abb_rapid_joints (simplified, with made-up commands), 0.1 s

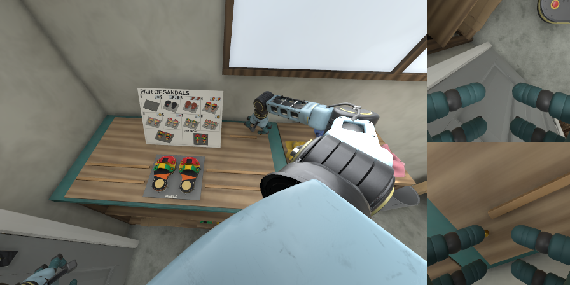R joints -4 72 -14 81 63 -65 -19, 386 -585 939, 7 -18 -98, 95 33 0, 21, tips 19 -19 109, 19 18 109, -19 19 109, -19 -19 109. L joints -18 8 13 128 13 -101 -6, 343 314 962, 17 0 -98, -98 1 -17, 22, tips 19 19 109, 19 -19 109, -19 -19 109, -19 19 109. Torso joints 873. Base. Head -40 53. Camera 109 -49 1565, 46 -39 -80, -64 -77 0
T_ROB_R: MoveAbsJ [-4.4,72.1,-14.0,81.2,62.8,-65.3,-19.0], v10, fine, tool0;
T_ROB_R: g_MoveTo 21.3;
T_ROB_R: Set_thumb [18.6,-19.1,109.4];
T_ROB_R: Set_index [18.6,18.3,108.8];
T_ROB_R: Set_middle [-18.6,19.0,108.6];
T_ROB_R: Set_ring [-18.6,-19.1,108.6];
T_ROB_L: MoveAbsJ [-18.3,8.0,13.0,127.8,13.2,-101.0,-5.6], v10, fine, tool0;
T_ROB_L: g_MoveTo 21.5;
T_ROB_L: Set_thumb [18.6,18.9,109.1];
T_ROB_L: Set_index [18.6,-18.8,108.9];
T_ROB_L: Set_middle [-18.6,-18.5,108.6];
T_ROB_L: Set_ring [-18.6,18.6,108.6];
Set_torso [873.1];
Set_base [0.0,0.0,0.0];
Set_head [-39.9,53.0];

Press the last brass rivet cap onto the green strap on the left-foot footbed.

T_ROB_R: MoveAbsJ [5.8,66.6,-16.4,61.8,65.0,-61.8,-46.4], v800, fine, tool0;
T_ROB_R: g_MoveTo 21.5;
T_ROB_R: Set_thumb [18.6,-19.1,109.5];
T_ROB_R: Set_index [18.6,18.6,108.9];
T_ROB_R: Set_middle [-18.6,19.1,108.5];
T_ROB_R: Set_ring [-18.6,-19.1,108.5];
T_ROB_L: MoveAbsJ [-18.2,8.0,12.9,127.8,13.2,-101.0,-5.5], v10, fine, tool0;
T_ROB_L: g_MoveTo 21.3;
T_ROB_L: Set_thumb [18.6,18.9,109.0];
T_ROB_L: Set_index [18.6,-19.4,108.7];
T_ROB_L: Set_middle [-18.6,-18.2,108.5];
T_ROB_L: Set_ring [-18.6,18.2,108.5];
Set_base [-0.1,0.0,0.0];
Set_head [-39.8,53.0];
